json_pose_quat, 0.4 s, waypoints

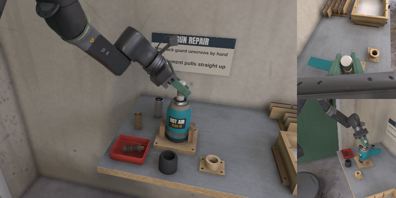R 548 -522 202, -4 -74 -67, -100 5 0, 23. Camera -99 -324 539, 87 -11 -49, -12 -99 1
{"arm": {"position": [0.548, -0.522, 0.202], "rotation": [0.293, 0.629, -0.663, 0.280], "gripper": 0.023}}

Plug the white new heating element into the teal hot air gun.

{"arm": {"position": [0.548, -0.522, 0.196], "gripper": 0.012}}
